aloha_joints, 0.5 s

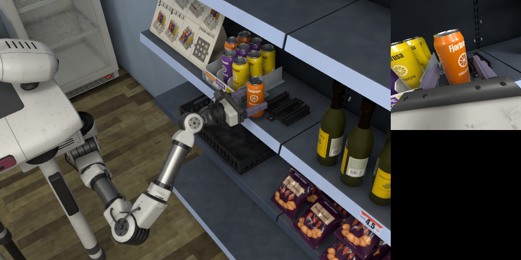R joints 96 78 -59 120 -132 44 37, 743 -313 426, 99 -15 -1, -15 -99 0, 79. Torso joints 494. Base. Camera 91 -1113 1259, 35 65 -68, 83 -55 -11
[1.681, 1.358, -1.023, 2.091, -2.296, 0.764, 0.653, 0.72, 0.494, 0.000, 0.000, 0.000]

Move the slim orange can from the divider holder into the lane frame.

[1.755, 1.421, -1.000, 2.084, -2.073, 0.734, 0.542, 0.75, 0.494, 0.000, 0.000, 0.000]
